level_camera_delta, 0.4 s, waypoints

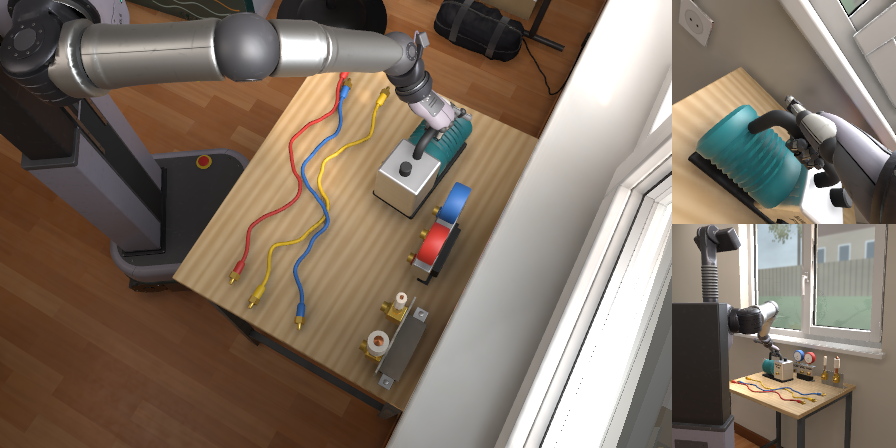R 168 982 552, 1 100 3, 80 1 -60, 0, tips 52 83 65, 18 33 55, 4 34 51, -10 33 54. Base. Camera 1101, -2 94 34, 100 2 0

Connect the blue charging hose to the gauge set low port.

R533483557499508499500t502498502i501502495m500502494r500500494
